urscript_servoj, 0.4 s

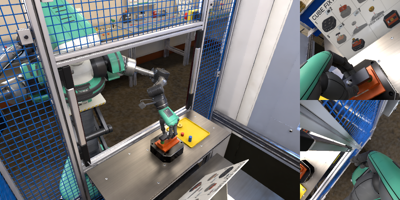R joints 107 58 -32 139 -58 108 -7, 281 -106 378, 18 79 -58, 35 -60 -72, 96, tips 15 -12 123, 21 106 124, 4 106 125, -13 107 122, -28 104 102. L joints 59 58 -43 117 46 -86 51, 544 247 116, -1 1 -100, -99 -13 1, 20, tips 15 -29 124, 24 -64 126, 7 -64 125, -10 -43 56, -22 -42 51. Torso joints 191. Base. Camera 1100 -258 821, -67 48 -56, 57 82 2
servoj([1.8682, 1.0092, -0.5631, 2.4264, -1.0134, 1.8935, -0.1268]) # right
rq_move(0) # right
set_thumb([0.015, -0.012, 0.123]) # right
set_index([0.021, 0.106, 0.124]) # right
set_middle([0.004, 0.106, 0.125]) # right
set_ring([-0.013, 0.107, 0.122]) # right
set_little([-0.028, 0.104, 0.102]) # right
servoj([1.0253, 1.0153, -0.7423, 2.0384, 0.7948, -1.4938, 0.8956]) # left
rq_move(202) # left
set_thumb([0.015, -0.029, 0.124]) # left
set_index([0.024, -0.064, 0.126]) # left
set_middle([0.007, -0.064, 0.125]) # left
set_ring([-0.010, -0.043, 0.056]) # left
set_little([-0.022, -0.042, 0.051]) # left
set_torso([0.191])
set_base([0.000, 0.000, 0.0000])

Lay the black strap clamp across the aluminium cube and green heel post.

servoj([1.0104, 1.0185, -0.7465, 2.0412, 0.7837, -1.4806, 0.9024]) # left
rq_move(241) # left
set_thumb([0.018, -0.055, 0.114]) # left
set_index([0.022, -0.050, 0.121]) # left
set_middle([0.006, -0.049, 0.119]) # left
set_ring([-0.011, -0.043, 0.056]) # left
set_base([0.000, 0.000, 0.0001])
